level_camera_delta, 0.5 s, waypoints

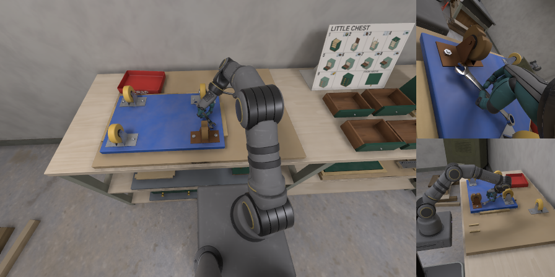R -16 527 451, -9 99 -7, -81 -12 -58, 3, tips 15 27 90, 15 48 92, 5 38 53. Base. Camera 592, 0 84 54, 100 0 0

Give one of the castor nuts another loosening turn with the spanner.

R527499491500547499497t500504498i501496498m500500500 B500500500
